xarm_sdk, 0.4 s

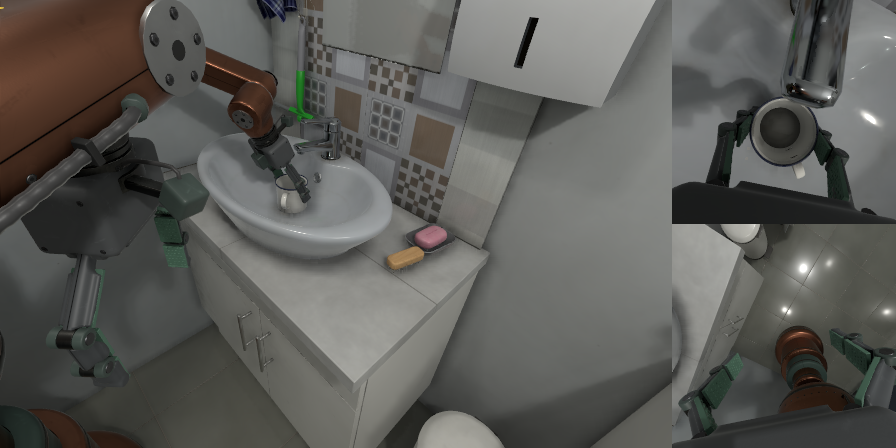R 509 31 252, 0 0 -100, 0 -100 0, 138. L 588 598 74, 30 30 -91, 71 -71 0, 84. Camera 694 -196 553, 2 80 -60, 100 2 5
right.set_servo_cartesian([509.2, 31.1, 251.5, -179.9, 0.1, 0.1])
right.set_gripper_position(850)
left.set_servo_cartesian([588.2, 598.0, 74.0, -179.9, -24.8, 44.9])
left.set_gripper_position(515)

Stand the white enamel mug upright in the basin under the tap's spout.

right.set_servo_cartesian([509.2, 31.2, 251.5, -179.9, 0.0, 0.1])
left.set_servo_cartesian([587.8, 597.6, 74.4, -180.0, -24.7, 44.9])
left.set_gripper_position(638)
